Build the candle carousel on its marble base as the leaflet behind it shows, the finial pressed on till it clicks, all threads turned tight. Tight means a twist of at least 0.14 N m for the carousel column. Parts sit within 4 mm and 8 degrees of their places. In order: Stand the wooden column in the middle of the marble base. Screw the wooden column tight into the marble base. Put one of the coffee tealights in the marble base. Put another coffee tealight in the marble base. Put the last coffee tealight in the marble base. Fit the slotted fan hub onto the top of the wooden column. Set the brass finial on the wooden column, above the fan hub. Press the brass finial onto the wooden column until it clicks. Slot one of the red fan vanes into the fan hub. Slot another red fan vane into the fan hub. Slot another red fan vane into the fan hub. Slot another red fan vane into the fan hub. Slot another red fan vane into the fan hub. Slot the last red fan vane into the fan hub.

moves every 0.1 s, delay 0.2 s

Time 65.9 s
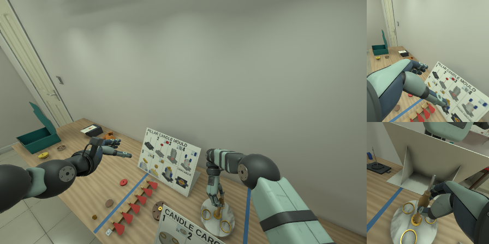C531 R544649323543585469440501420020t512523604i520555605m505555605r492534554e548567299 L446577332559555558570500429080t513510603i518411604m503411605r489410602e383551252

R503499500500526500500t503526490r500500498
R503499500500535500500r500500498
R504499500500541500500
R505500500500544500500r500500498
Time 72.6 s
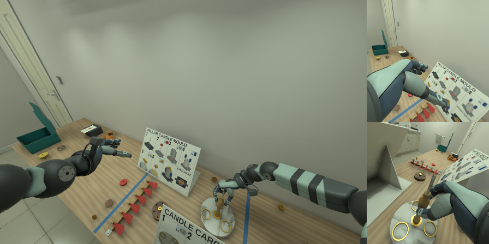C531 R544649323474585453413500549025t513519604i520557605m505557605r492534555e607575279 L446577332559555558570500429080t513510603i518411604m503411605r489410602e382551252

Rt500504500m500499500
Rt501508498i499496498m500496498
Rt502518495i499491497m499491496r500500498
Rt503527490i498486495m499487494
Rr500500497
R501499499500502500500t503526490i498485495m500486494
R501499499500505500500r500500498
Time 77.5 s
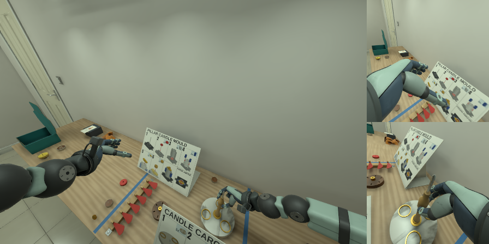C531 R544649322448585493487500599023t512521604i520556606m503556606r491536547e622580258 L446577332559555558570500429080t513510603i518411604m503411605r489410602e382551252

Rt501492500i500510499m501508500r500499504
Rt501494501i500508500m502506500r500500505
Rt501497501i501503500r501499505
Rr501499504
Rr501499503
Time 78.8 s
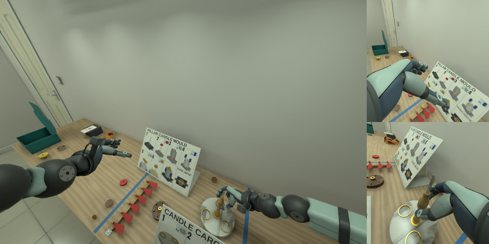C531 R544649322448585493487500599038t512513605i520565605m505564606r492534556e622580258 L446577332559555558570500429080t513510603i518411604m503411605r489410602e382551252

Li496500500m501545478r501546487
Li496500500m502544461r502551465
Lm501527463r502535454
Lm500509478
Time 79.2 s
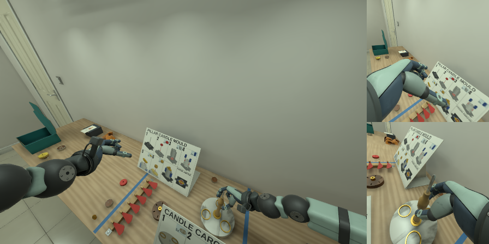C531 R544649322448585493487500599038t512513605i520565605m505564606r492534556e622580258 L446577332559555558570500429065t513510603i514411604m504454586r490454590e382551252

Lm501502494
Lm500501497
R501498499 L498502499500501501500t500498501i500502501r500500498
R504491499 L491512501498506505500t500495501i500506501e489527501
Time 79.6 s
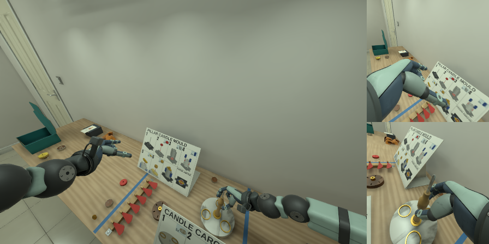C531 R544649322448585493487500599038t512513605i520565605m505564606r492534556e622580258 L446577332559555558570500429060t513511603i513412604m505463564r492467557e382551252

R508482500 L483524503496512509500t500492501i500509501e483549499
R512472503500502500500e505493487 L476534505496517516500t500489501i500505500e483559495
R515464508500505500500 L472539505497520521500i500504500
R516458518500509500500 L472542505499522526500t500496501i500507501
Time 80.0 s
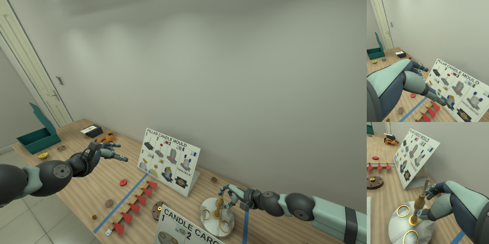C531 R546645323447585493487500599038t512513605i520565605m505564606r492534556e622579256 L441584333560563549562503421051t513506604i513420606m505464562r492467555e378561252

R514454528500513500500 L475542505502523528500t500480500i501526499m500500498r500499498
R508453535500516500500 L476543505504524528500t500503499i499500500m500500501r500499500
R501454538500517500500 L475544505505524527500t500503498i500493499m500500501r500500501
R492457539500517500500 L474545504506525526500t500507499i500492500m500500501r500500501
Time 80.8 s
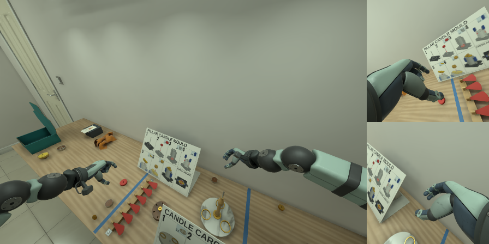C531 R549610349449585514526500597038t512513605i520565605m505564606r492534556e615562265 L419622337524594525486529405039t513497605i513426606m505464562r492466555e375591240

R492488515500505500500 L476547499502529523500
R496493508500503500500 L477546497501529523500
R499496504 L478545496501528522500
L479541496503526520500
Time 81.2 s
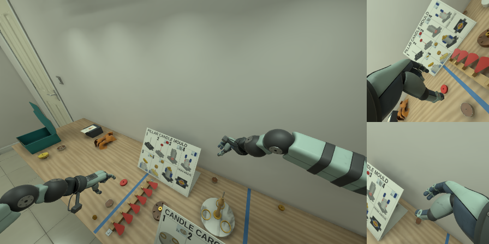C531 R545604358451585519536500593038t512513605i520565605m505564606r492534556e606556274 L407643336502597522442519421042t513498605i513423606m505464562r492466555e375590241

L482536496504523517500
R500500498 L486528495505518512500
L491520496505513508500
L495513496503507504500
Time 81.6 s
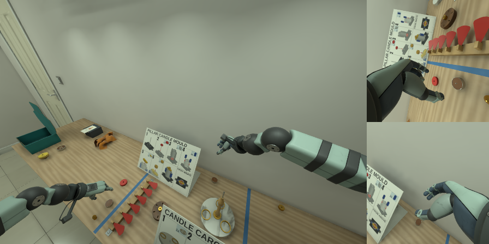C531 R544603359451585519537500593038t512513605i520565605m505564606r492534556e604555275 L398661335485594529413502450042t513498605i513423606m505464562r492466555e376583250

L498505498502503502500
hold
L501499499
hold
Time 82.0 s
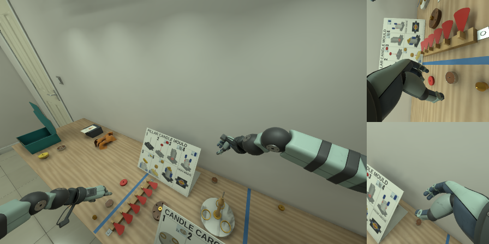C531 R544603359451585519536500593038t512513605i520565605m505564606r492534556e604555276 L396665335483593534410500456042t513498605i513423606m505464562r492466555e376582251

hold
hold
hold
R502499498 L501498498
L501497497
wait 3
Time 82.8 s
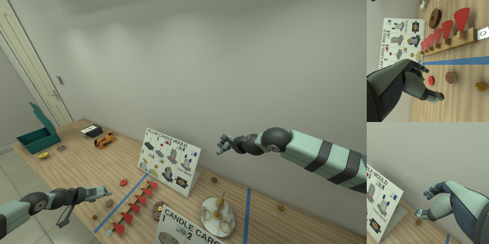C531 R544603358451585519536500593038t512513605i520565605m505564606r492534556e604555275 L396664334483593534410500456042t513498605i513423606m505464562r492466555e376583250

L502508500500501500500
L503518501t500497500i500503500
L503526501
L503529501
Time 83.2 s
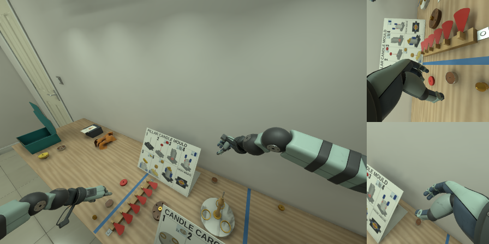C531 R544603358451585519536500593038t512513605i520565605m505564606r492534556e604555276 L396665335484593534410500457042t513498605i513423606m505464562r492466555e376582252

L504528501t500497500i500503500
L504523501
L503516501i500503500
L502511500t500498500i500503500
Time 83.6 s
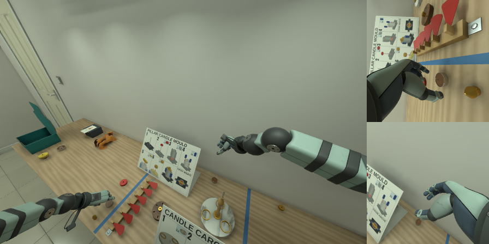C531 R544603358451585519536500593038t512513605i520565605m505564606r492534556e604555275 L397678336484593534410500457037t513495605i513427606m505464562r492466555e380582264

Lt500498500
Lt500497500i500503500
Li500503500
Lt500497500i500504500
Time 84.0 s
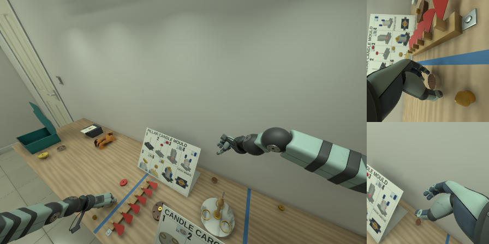C531 R544603358451585519536500593038t512513605i520565605m505564606r492534556e604555275 L398683336484593534410500457032t513492605i513430606m505464562r492466555e381583266

Lt500497500i500505500
Lt500496500i500505500
Lt500496500i500506500
Lt500496500i500506500
Lt500496500i500507500
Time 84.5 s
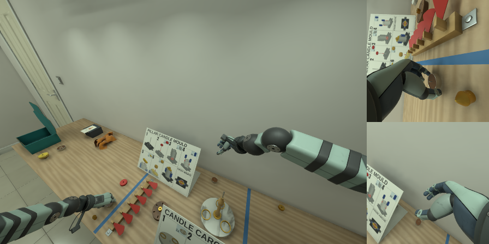C531 R544603358451585519536500593038t512513605i520565605m505564606r492534556e604555275 L398683336484593534410500457026t513489605i513436606m505464562r492466555e381583266

L501498499t500499499i500503499
L503491498500503499500t500495499i500506498
L507482498500507498500t501490498i501510497m500500498r500500498
L517473497500514497500t501487498i501511497m500500497
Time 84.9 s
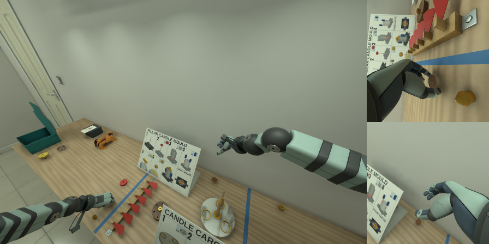C531 R544603358451585519536500593038t512513605i520565605m505564606r492534556e604555275 L398682336484593534410500457023t513487605i513440606m505464562r492466555e381582266

L529468496500521495500r500500498
L542465496500526494500i501511498m500500497r500500498
L552465496499528494500r500500498
L558468496498528495500t500488498m500500497r500500498
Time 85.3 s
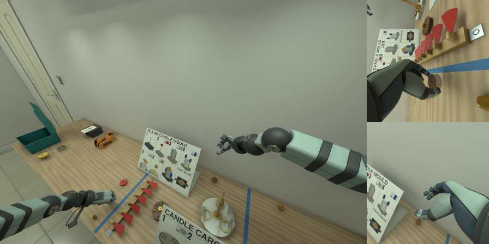C531 R544603358451585519536500593038t512513605i520565605m505564606r492534556e604555275 L405673336495593536403504474021t513486604i513441605m505464560r492466553e380579264

L561473496498527496500
L563479496499526497500m500500497r500500498e523487534
L565484496499525498500e527491536
L565489495499523499500
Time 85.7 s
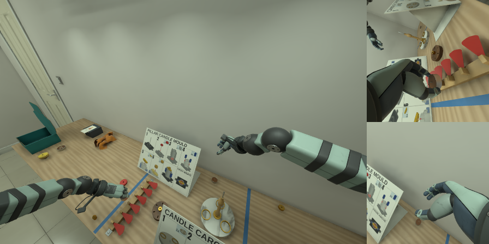C531 R544603358451585519536500593038t512513605i520565605m505564606r492534556e604555275 L431659335517593531402512518021t513486604i512441605m505464556r492466551e388569276

R501499499 L566492495500522499500m500499498r500499498
L566497495501521500500
L566501495501519501500
L567505493502518502500
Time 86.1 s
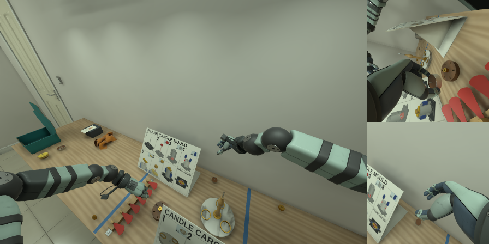C531 R544603358451585519536500593038t512513605i520565605m505564606r492534556e604555275 L455655333527593524412514545021t513486604i512441605m505463554r492466549e397567287

L566507492503517502500r500499499
L565510492504517501500e552511526
L564513490504516501500e554515522
L562515488505515501500e555515517
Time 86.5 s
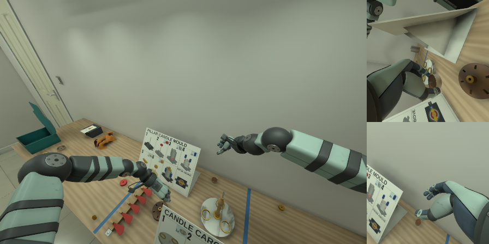C531 R544603358451585519536500593038t512513605i520565605m505564606r492534556e604555275 L486658331530594518429510570021t513486604i512441605m505463553r492464548e422568304

L562516486505514501500e558516513
L556515485505513501500e553517508
L548512485504511501500
L535509486503509500500
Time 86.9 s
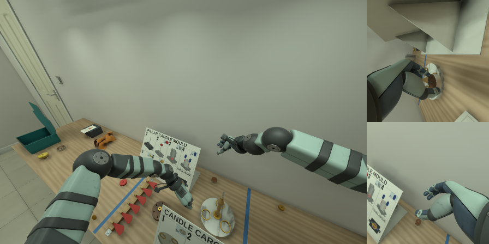C531 R544603358451585519536500593038t512513605i520565605m505564606r492534556e604555275 L509664327532593517444505583021t513486604i512441605m505463553r492464547e439572308

L524505488501507500500
L514502491
L506500495500502500500
L501500498
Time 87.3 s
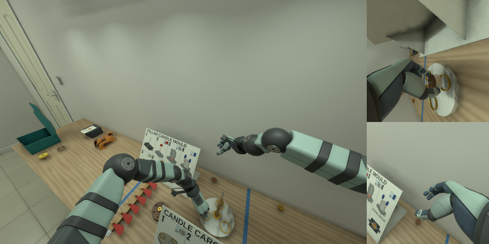C531 R544604358451585519536500593038t512513605i520565605m505564606r492534556e603555275 L525668321534593515456501590021t512486604i512441605m505463553r492464547e454577309

L499500499501500499500
hold
hold
hold
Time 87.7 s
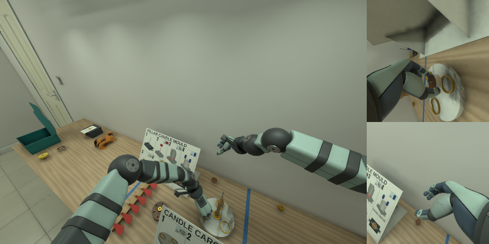C531 R544604358451585519536500593038t512513605i520565605m505564606r492534556e604555275 L527669320534593515458501591021t512486604i512441605m505463553r492464547e457577309

hold
L498499499
L497499499
hold
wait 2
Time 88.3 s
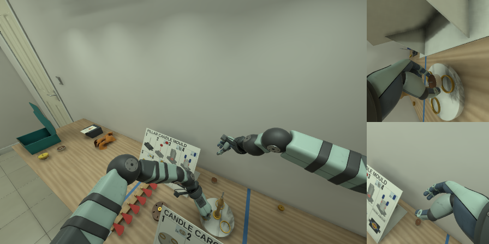C531 R544604358451585519536500593038t512513605i520565605m505564606r492534556e604555275 L527669320535593516458501591021t512486604i512441605m505463553r492464547e456577309

L499506502500500502500
L500512504500500503500
L500512504
L500508502500500501500
L499504501
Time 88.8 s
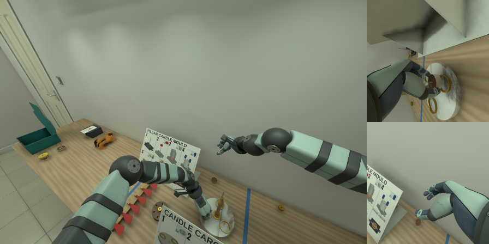C531 R544604358451585519536500593038t512513605i520565605m505564606r492534556e604555275 L527671321532593516458500591021t512486604i512441605m505463553r492464547e458579309

hold
L498500499
hold
L499500499
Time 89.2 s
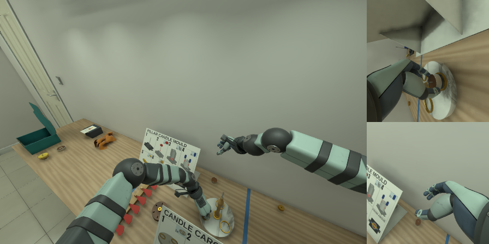C531 R544604358451585519536500593038t512513605i520565605m505564606r492534556e604555275 L527674322532594515458499591021t512486604i512441605m505463553r492464547e459581308

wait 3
L500500499501500500500
L501501498
L500503498
L499505499
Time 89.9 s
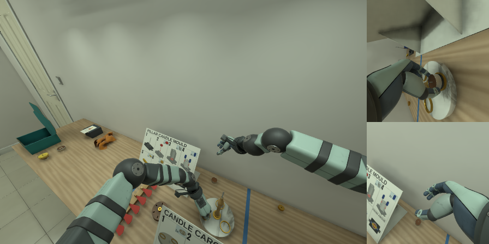C531 R544604358451585519536500593038t512513605i520565605m505564606r492534556e604555275 L527674322531594516458499591021t512486604i512441605m505463553r492464547e460581308

L499505499
L499504499
L499503499
L499503499
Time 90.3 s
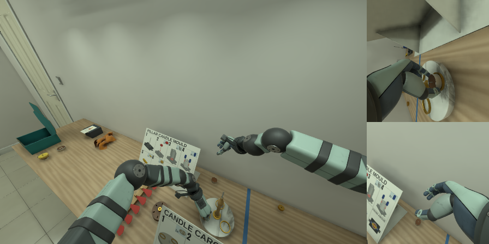C531 R544604358451585519536500593038t512513605i520565605m505564606r492534556e604555275 L527676322532594516458499591021t512486604i512441605m505463553r492464547e460583308

Lt501489499i502513497
hold
hold
L498501499t501492499i501510498
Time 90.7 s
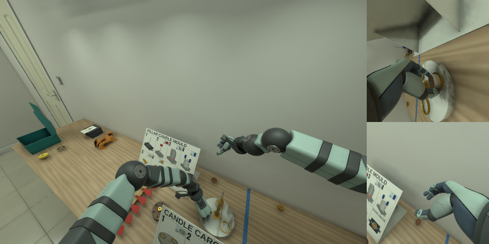C531 R544604358451585519536500593038t512513605i520565605m505564606r492534556e604555275 L528677322532594516458499591021t511485604i512440605m505463553r492464547e461583308

Lt500497500i500503500
Lt500501500i500499500
hold
Lt501501500
